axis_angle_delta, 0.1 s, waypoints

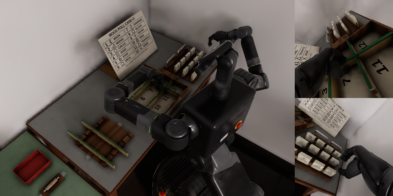R 402 -525 159, 24 5 -97, 95 19 25, 30, tips 15 24 124, 24 70 125, 6 69 125, -10 40 66, -22 39 60. L 468 -98 31, 2 -4 -100, -24 97 -4, 13, tips 15 -31 125, 25 -59 126, 7 -60 126, -10 -42 57, -22 -42 52. Base. Camera -261 634 1150, 48 -42 -77, -66 -75 1

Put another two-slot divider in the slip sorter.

right position: 0.0 0.0 0.0; gripper: 3.0; thumb: 0.0 -0.1 0.0; index: 0.0 0.0 0.0; middle: 0.0 0.0 0.0; ring: 0.0 0.0 0.0; little: 0.1 0.0 0.1
left position: 0.0 0.0 0.0; rotation: -0.99 -0.14 0.00 0.8; gripper: 1.8; thumb: 0.0 0.1 0.0; index: 0.0 -0.4 0.0; middle: 0.0 -0.3 0.0; ring: 0.0 0.2 0.4; little: 0.1 0.2 0.3
base: 0.0 0.0 0.0
